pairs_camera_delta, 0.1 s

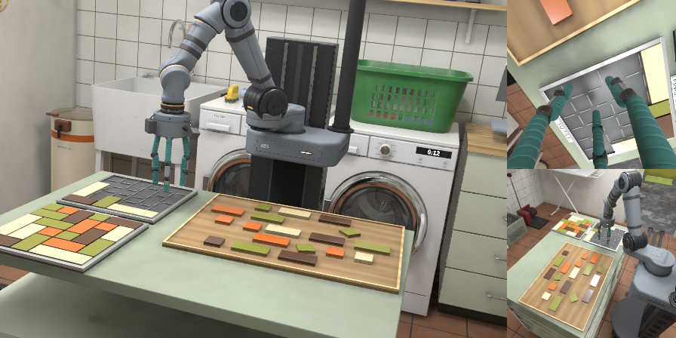R -237 38 1660, -9 96 27, 3 27 -96, 72. Camera 573, 9 -96 -27

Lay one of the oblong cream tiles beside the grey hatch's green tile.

position x=+51 y=+6 z=-3 rotation rx=+0.4 ry=+2.7 rz=-0.1
